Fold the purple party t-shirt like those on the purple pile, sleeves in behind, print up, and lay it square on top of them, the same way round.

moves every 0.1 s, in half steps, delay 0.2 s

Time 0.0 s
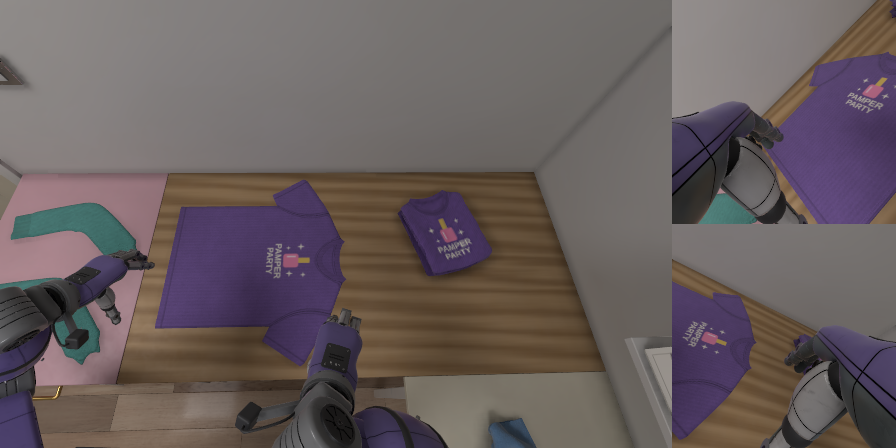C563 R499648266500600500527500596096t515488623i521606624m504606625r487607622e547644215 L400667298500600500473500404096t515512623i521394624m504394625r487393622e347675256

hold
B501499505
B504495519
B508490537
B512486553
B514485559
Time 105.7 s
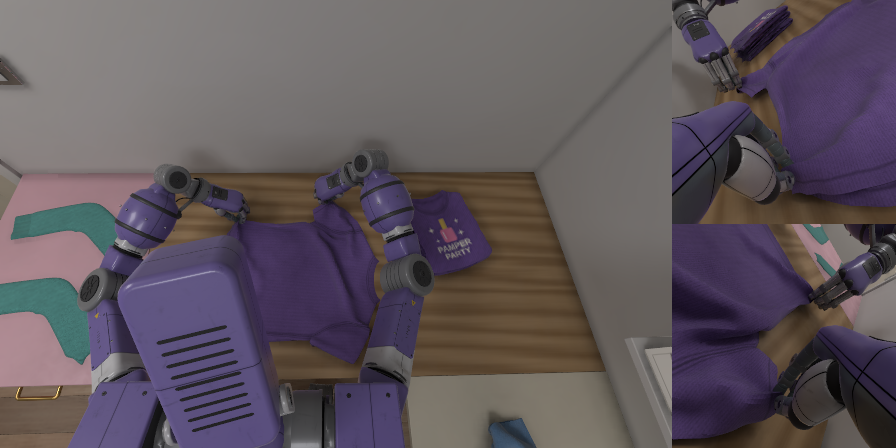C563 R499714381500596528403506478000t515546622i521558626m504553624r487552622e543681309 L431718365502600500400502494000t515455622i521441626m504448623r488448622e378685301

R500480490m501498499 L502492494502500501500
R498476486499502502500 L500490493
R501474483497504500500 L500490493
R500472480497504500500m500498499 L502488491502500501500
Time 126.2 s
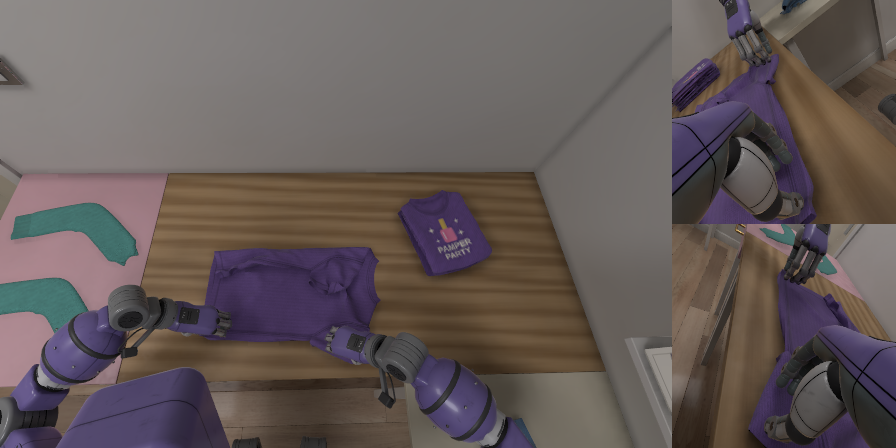C563 R509718274499600501408499540033t515523625i521571625m504571625r487572622e586676216 L427718286502600500400502499033t515477624i521429626m504429626r487429622e352689239

R499514502 L503514500
R499514502 L502514501
R499512502 L500512500
R500512500 L500510500
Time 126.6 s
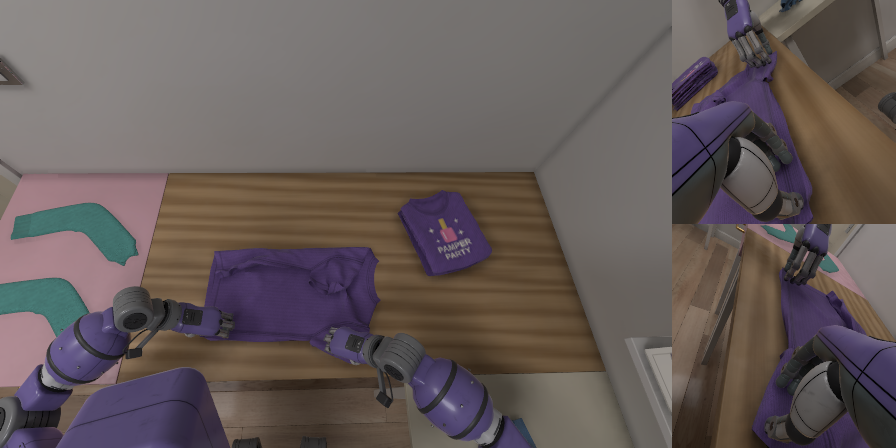C563 R508721274499600500408499540033t515523625i521571625m504571625r487572622e586677216 L427721286502600500400502499033t515477624i521429626m504429626r487429622e352691239

R500510500 L500508500
R500508500 L500508500
hold
R498506499
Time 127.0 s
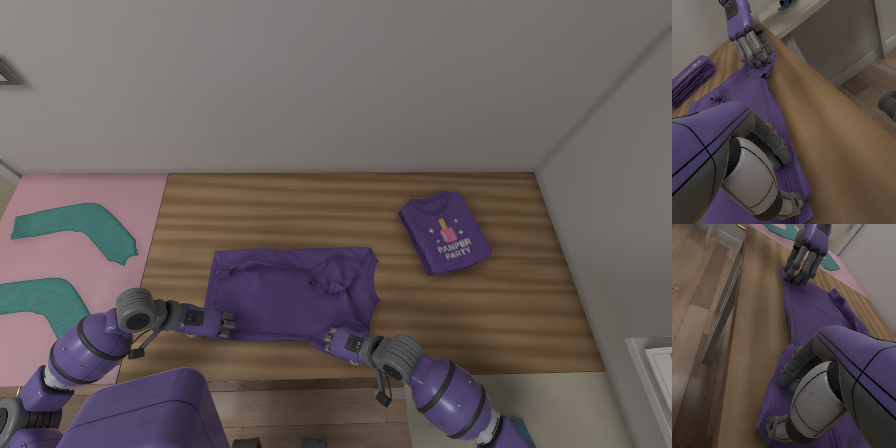C563 R508723274499600501408498540033t515523624i521570625m504570625r487572622e586677216 L427723286502600500400502499033t515477624i521429626m504429626r487429622e352691238

Rt500503500i500498500m500498500r500497500 Lt500497500i500502500m500502500r500503500
R500506500t501506499m500499500r500494500 Lt501493499i500505499m500502499r500507500
Rt502513497i500494499m500497499 Lt501486497i500509498m500504499
Rt502520495i500491498m500495499r500496500 Lt502482495i499511497m500506498r500505500
Ri500491498m500495499 Lt501485496r500503500
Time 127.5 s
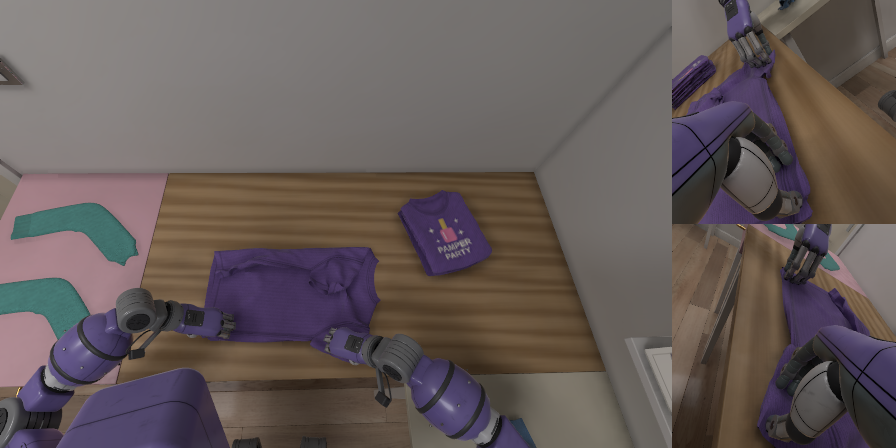C563 R508723274499600501408498540026t515528624i521568625m504569625r487567622e586677216 L427723286502600500400502499024t515472623i521434625m504432625r487434622e352691238

Rt501511497i500493498m500496499r500498500 Lt501490497i500507498m501505499
Rt500506498i499494498m500496499r500497500 Lt500494498i500505499r500503500
Rt500505499i499494499r500497500 Li500505499m500504500
Rt500505499i500494499m500497500r500497500 Lt500495499i500505499r500503500
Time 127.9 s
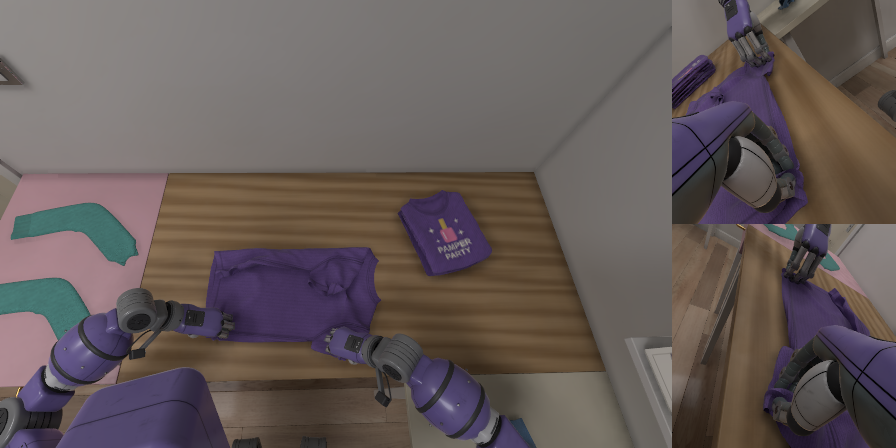C563 R508723274499600501408498540006t517542620i521562623m504564624r487564622e586678216 L427724286502600500400502499003t516457620i521441623m504438623r487437622e352691238

Rt500506498i500494499m500497500 Li500505499m500503500
Rt501507497i500493498m500496499r500497500 Lt501494499i500506499m500503500r500503500
Ri500492498m500496499 Lt501494498i500507498m500504499r500503500
L500502500t501493498i500508498m500504499r500503500
Rt500507498 Lt500492497m500504499r500503500
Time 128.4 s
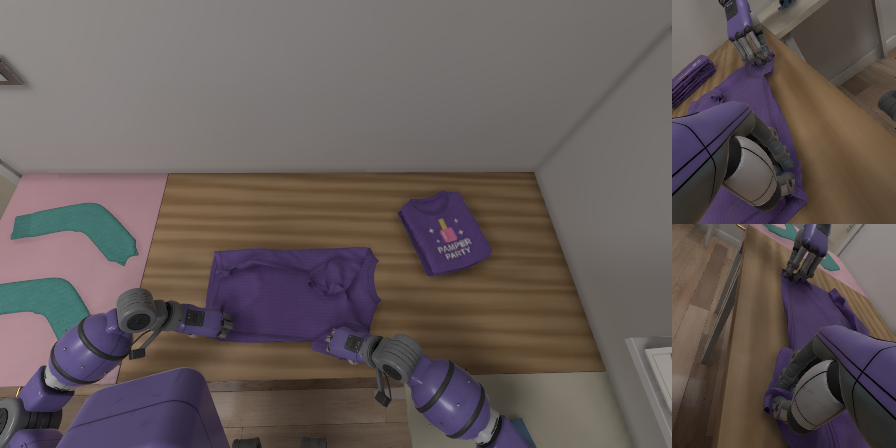C563 R508723274498600501408498540004t517543620i521561624m504562624r487560622e586678216 L427724286502600500400502499001t516457621i521442624m504440624r487442622e352691238

Rm500496500r500499500 Li499508498
Rt500508497i499492498m500496499 Li499509497m500504499
R501502498t500509497i499491498m500495499r500498500 Lt501491497r500502499
R501496498 L500498500
R500486500t501510497i500491497 L502492501m500504499
R500476503t501511496i500490497m500495499r500498500 L503486500t501490496i500510497r500501500
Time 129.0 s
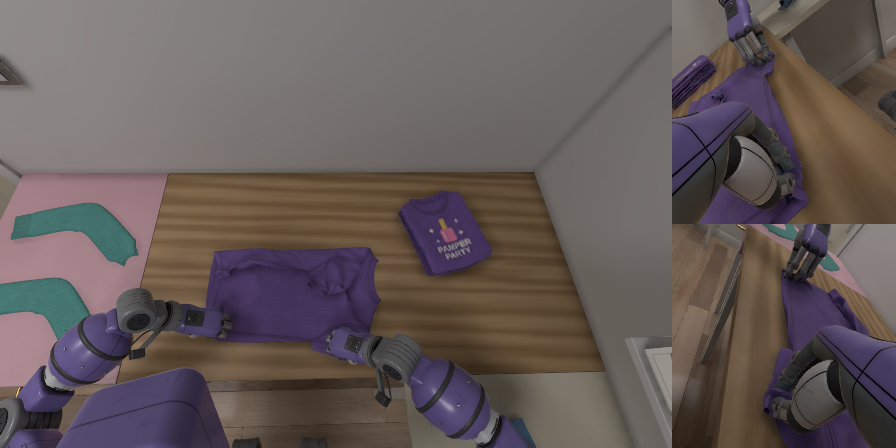C563 R508723274498600501408498540003t516542621i520560625m504561624r487558622e586677216 L427723286502600500400502499000t516457621i521443624m504442624r487445622e352691238

R500470503 L503480500r500501500
R501466506498498499500m500494498 L503478502m501504498r500501500e501488508
R500466510496498499500t501512495i499490496r500498499 L502478504497500500500t501489496r500501500e505486514
R502468514496498499500 L502482507496500502500m501505498r500501500
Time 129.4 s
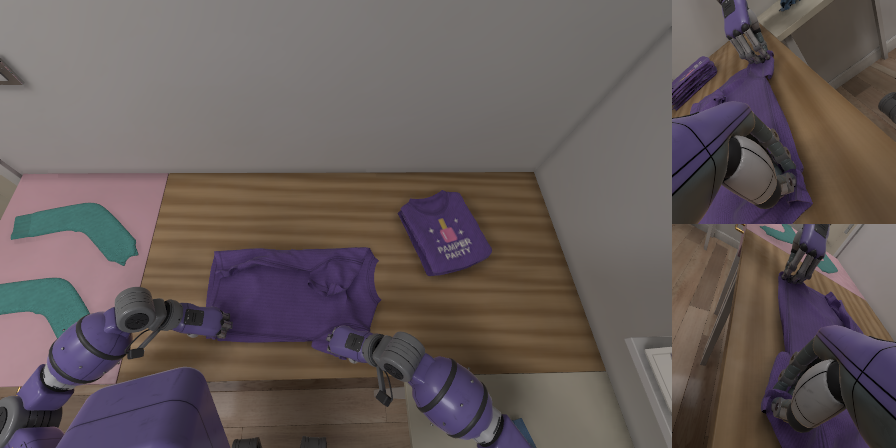C563 R508718275499600500408499540003t516542622i521559625m504560625r487556622e585677218 L428720286502600500400502499000t516457621i522443625m504443625r487446621e352690240

R502474514496498499500i500489496 L501484508496500502500
R502478514 L501488508496500502500i499510496r500501500
R500484513497500498500 L501492506
L500496503t500488495
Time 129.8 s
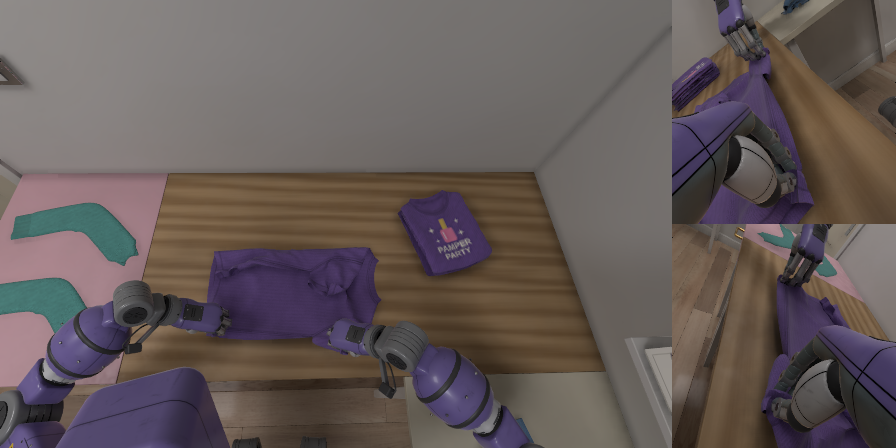C563 R508711277499600497408500538002t516542622i521559625m503559625r487555621e584679223 L428716287500600497400500499000t517457622i522443625m505443624r487447621e354688243

R500498503m501494498
hold
Rt500513495
hold
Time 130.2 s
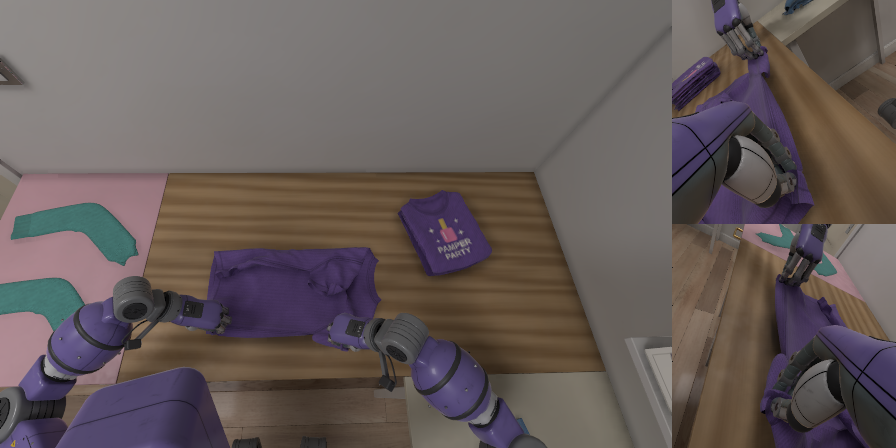C563 R508709279500600496408502538002t517542622i522559625m504559625r487555621e583680225 L428715288500600496400500499000t517457622i522443625m505443624r487447621e354688243

hold
R501494506 L500496503
R500486513497498500500 L500494507497500500500
R499482517 L500492510494500501500
R500482523496498499500 L499490512494500501500
R501480526494498501500 L499490512496500499500
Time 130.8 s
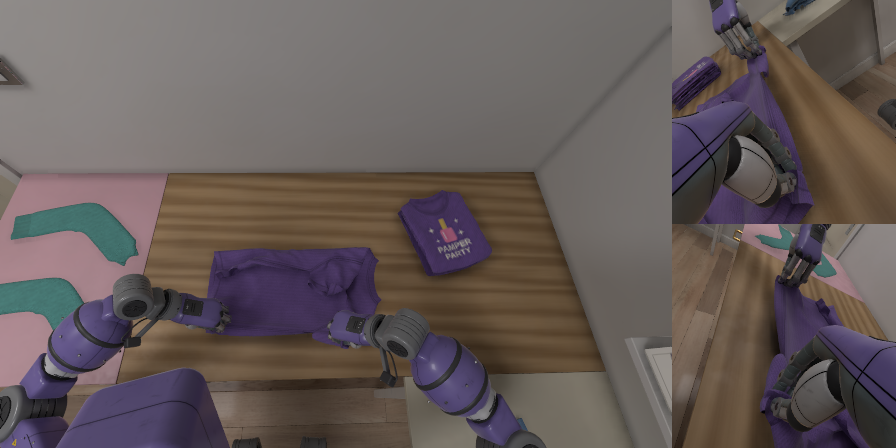C563 R508707281500600495407502538002t517542622i522559625m504559625r487555621e582681228 L428714289500600494400500499000t517457622i522443625m505443624r487447621e355688245

R500480530494496501500 L499492514496500499500
R498482532493496500500 L499492517493500500500
R499486534493496500500 L500496520492500501500
R499490537493496500500 L500498523492500501500
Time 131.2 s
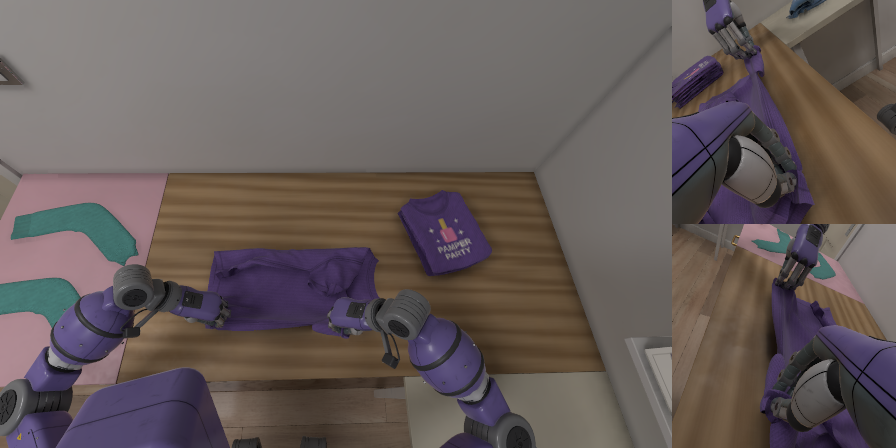C563 R508703287500599490406503535002t517542622i522559625m504559625r487555621e577683236 L428712292500600490400500499000t517457622i522443625m505443624r487447621e358687248

R500494540491498498500 L499498524492500501500
R498496542490498500500 L499498524490500500500
R498496542492496501500e472494539 L500498523491500498500
R500502540492496501500 L500502520492500501500
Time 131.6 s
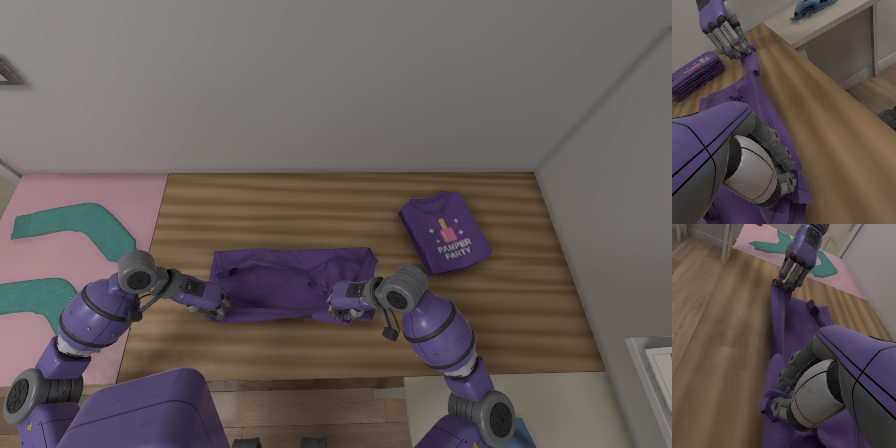C563 R508701296500599483406506533002t517542622i522559625m504559625r487555621e571684245 L428712297500599483400500499000t517457622i522443625m505444624r487447621e362687253

R501510538490496500500 L499506517492500501500
R499518537490496500500 L499510517490500500500
R499522534493496500500 L499512517490500500500
R500522530493496500500 L499512514492500501500
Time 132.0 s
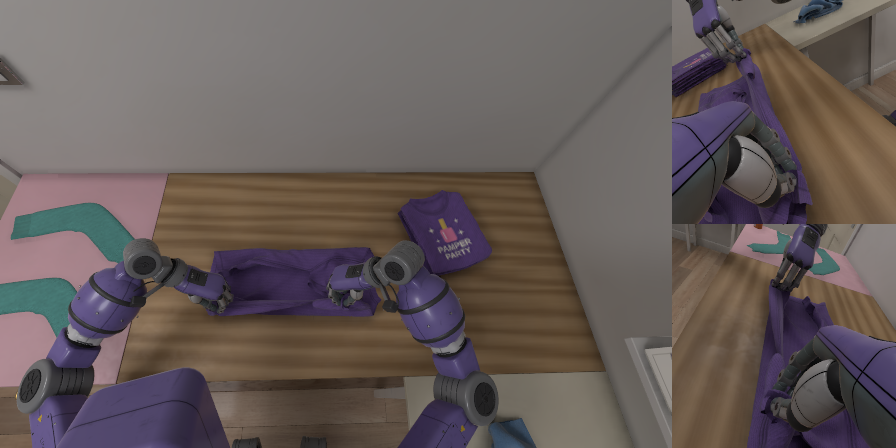C563 R508703304500597475405507529002t517542622i522559625m504559625r487555621e565684253 L428713301500597476400500499000t517457622i522443625m505444624r487447621e366687256

R501524528493498500500r500499500 L500512513493500500500
R501526526494498501500 L501512511493500500500
R499526522494498501500 L500512510494500501500
R499526517494498501500 L500510510494500501500
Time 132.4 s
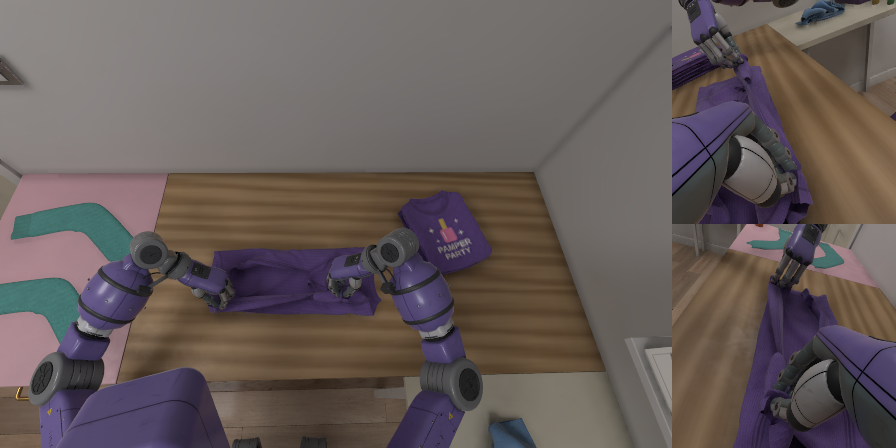C563 R508708310500595470404509526002t517542622i522559625m504559625r487554621e559685257 L428715303500595470400500499000t517457622i522443625m505444624r487447621e370688259

R499524514497498500500 L500510507
R500522513497498500500 L500508507497500500500
R501516508497498500500 L499508504497500500500
R499510504
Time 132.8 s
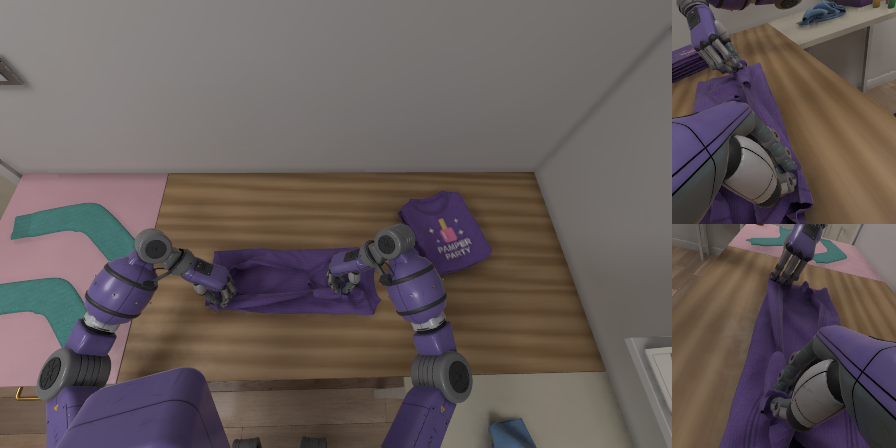C563 R508713313500594467403509524002t517542622i522559625m504559625r487554621e555686260 L428717305500594467400500499000t517457622i522443625m505444624r487447621e372688261

R499504502
R500500500
hold
L500500503
R500502503 L500500507498500499500
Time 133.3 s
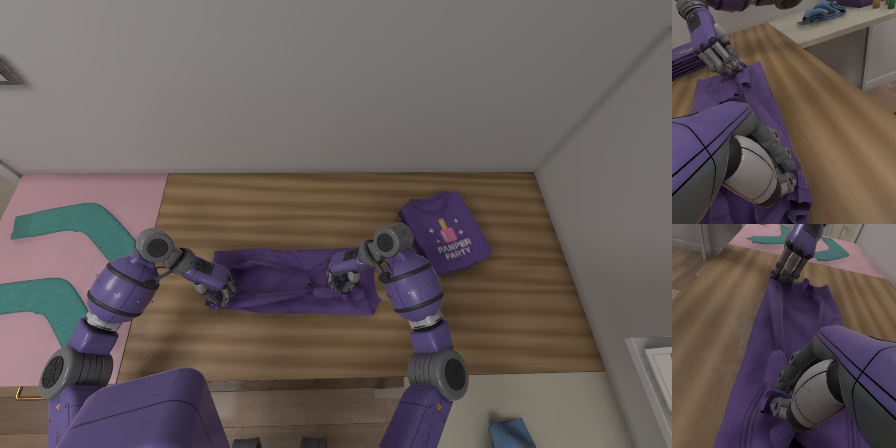C563 R508715314500594466403509524002t517542622i522559625m504559625r487554621e555687260 L428718305500594466400500500000t517457622i522443625m505444624r487447621e372688261

R501504506 L497500513497500500500
R500506510 L497500518497500500500
R500506510 L497502520497500500500
R500506510 L497502520497500500500
